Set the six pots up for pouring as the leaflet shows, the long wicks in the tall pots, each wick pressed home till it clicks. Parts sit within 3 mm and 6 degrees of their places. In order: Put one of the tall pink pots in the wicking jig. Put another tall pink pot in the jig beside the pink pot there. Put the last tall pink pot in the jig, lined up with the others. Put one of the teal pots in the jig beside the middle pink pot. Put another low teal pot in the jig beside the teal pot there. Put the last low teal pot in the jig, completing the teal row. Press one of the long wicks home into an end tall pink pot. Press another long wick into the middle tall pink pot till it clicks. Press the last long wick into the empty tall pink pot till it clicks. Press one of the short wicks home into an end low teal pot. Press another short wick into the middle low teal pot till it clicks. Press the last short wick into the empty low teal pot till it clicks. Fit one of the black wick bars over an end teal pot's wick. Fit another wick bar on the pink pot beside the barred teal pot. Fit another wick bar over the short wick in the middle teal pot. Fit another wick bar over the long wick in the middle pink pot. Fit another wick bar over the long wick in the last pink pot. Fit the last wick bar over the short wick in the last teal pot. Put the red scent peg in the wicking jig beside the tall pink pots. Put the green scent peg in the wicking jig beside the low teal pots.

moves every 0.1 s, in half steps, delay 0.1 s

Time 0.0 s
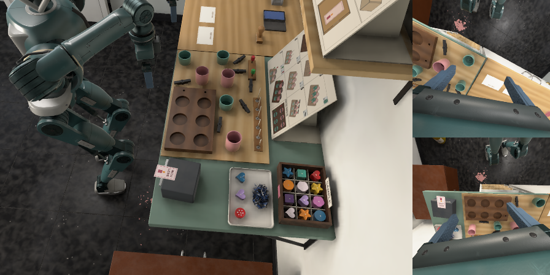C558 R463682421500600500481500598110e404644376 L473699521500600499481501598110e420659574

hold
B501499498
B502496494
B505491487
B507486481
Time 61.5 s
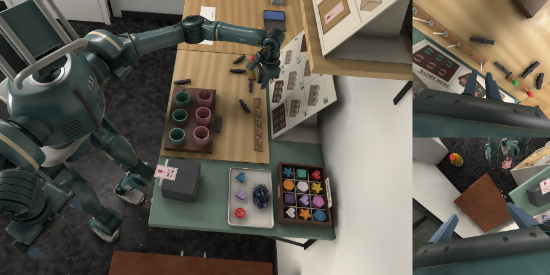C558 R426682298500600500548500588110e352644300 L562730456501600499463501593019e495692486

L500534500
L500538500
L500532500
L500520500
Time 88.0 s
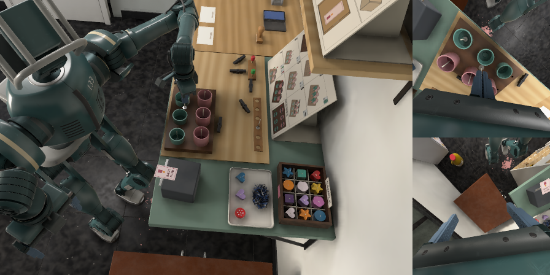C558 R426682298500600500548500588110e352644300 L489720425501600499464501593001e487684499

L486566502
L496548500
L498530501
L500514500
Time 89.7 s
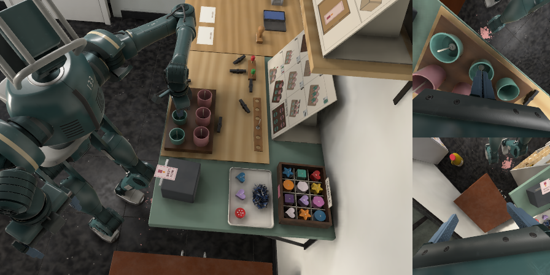C558 R426682298500600500548500588110e352644300 L484742426501600499464501593001e486692502

hold
L503510501
L503502501501500502515
L500500500
hold
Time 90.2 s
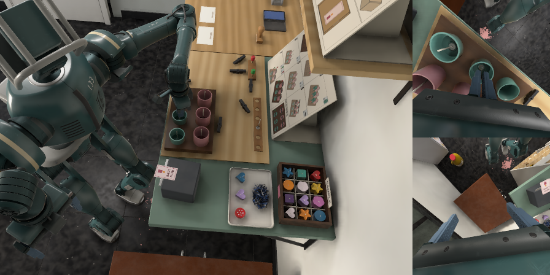C558 R426683298500600500548500588110e352644300 L485742426500600499464501593005e486692502

L500498500
L502496499e499492503
L502486499e499486503
L502472499
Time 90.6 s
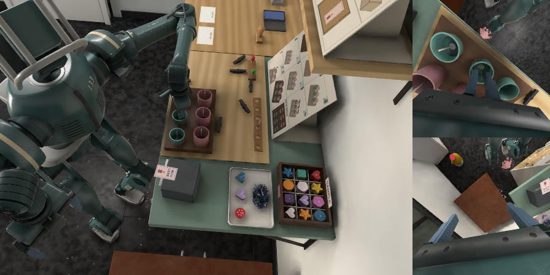C558 R426682298500600500548500588110e352644300 L485741426500600499464501593016e486692502

L511456500
L526446500500500500503
L555452496
L580464494
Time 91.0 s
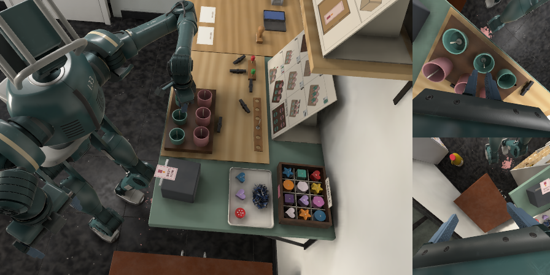C558 R426682298500600500548500588110e352644300 L489731426500600499464501593019e486688501

L593476495
L598486495
L600494494
L602500493e518494466
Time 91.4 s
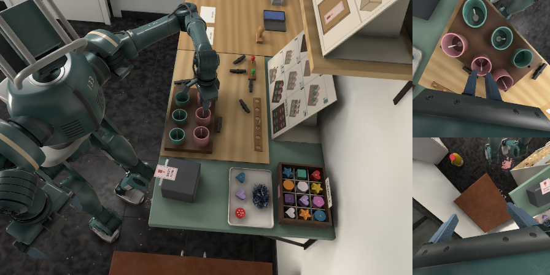C558 R426682298500600500548500588110e352644300 L507726425499600499464501593019e489687497

L602504493e517492464
L602504495
L602508495
L600514494
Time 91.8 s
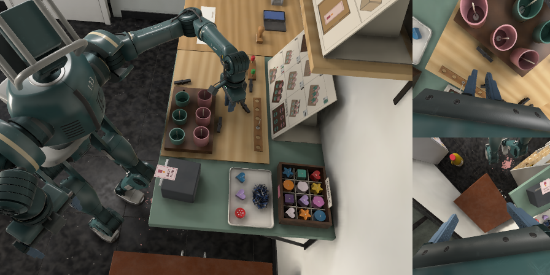C558 R426682298500600500548500588110e352644300 L532726424499600499464501593019e493686489

L599520492
L595524494
L583528495
L564530496
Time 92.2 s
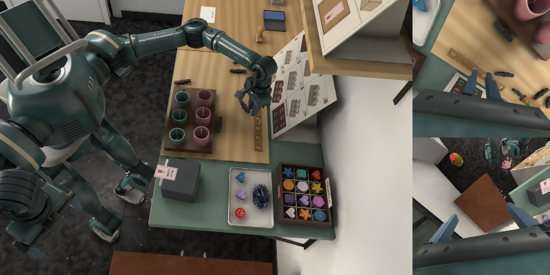C558 R426682298500600500548500588110e352644300 L553730423499600499464501593019e498687475

L539528499
L522524499
hold
L502504499
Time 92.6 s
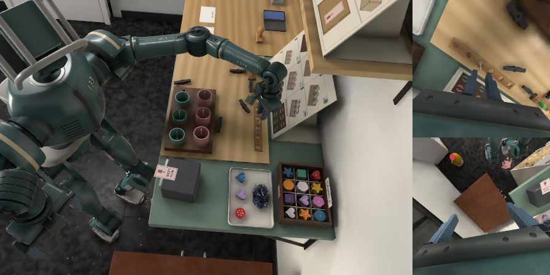C558 R426682298500600500548500588110e352644300 L560736422500600499464501593019e500689467

hold
hold
hold
L500510500
L500522500
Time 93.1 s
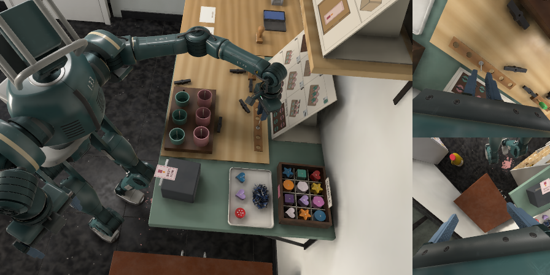C558 R426682298500600500548500588110e352644300 L560736422500600499464501593019e500689467

L500534500
L500540500
L500534500
L500520500
